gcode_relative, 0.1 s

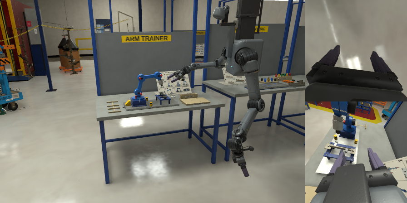R 570 -438 995, 85 33 -42, 48 -80 35, 70. L 72 530 595, -42 -4 -91, 9 99 -8, 94. Base. Camera 564 1742 1456, 9 -95 -31, -100 -9 -2

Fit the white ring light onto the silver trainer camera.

T1 G91 G1 X-1.6 Y-6.6 Z-4.8 A-5.4 B-1.8 C3.4 S70.1
